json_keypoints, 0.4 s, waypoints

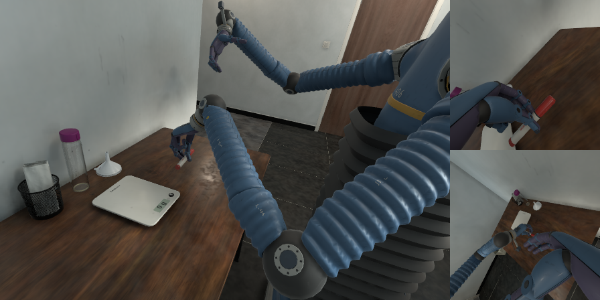R 671 -84 440, -75 61 -25, 58 42 -70, 116, tips 15 -27 139, 23 111 142, 6 111 142, -11 112 137. L 725 153 84, -1 0 -100, -100 1 1, 14, tips 15 -24 144, 24 -54 142, 7 -53 143, -9 -36 58. Camera 387 824 521, 24 -85 -46, -94 -33 12
{"right": {"points": [760.6, -156.8, 470.0, 631.2, -111.9, 487.4, 709.8, -55.1, 391.7], "thumb": [15.0, -27.0, 138.7], "index": [23.0, 110.7, 142.2], "middle": [6.0, 111.0, 142.1], "ring": [-10.5, 111.5, 137.5]}, "left": {"points": [726.9, 152.8, 204.2, 708.0, 152.7, 84.4, 742.3, 152.4, 83.9], "thumb": [14.6, -24.1, 144.3], "index": [23.7, -54.0, 142.2], "middle": [6.8, -52.7, 142.7], "ring": [-9.1, -36.1, 58.0]}}

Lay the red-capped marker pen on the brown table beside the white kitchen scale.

{"right": {"points": [760.4, -157.6, 469.9, 631.1, -112.6, 487.1, 709.7, -55.9, 391.5]}, "left": {"points": [778.9, 128.9, 163.4, 768.2, 128.5, 43.5, 788.2, 128.4, 43.4], "thumb": [15.7, -35.1, 144.4], "index": [22.6, -48.4, 140.2], "middle": [6.3, -45.8, 139.6], "ring": [-9.1, -36.1, 58.1]}}
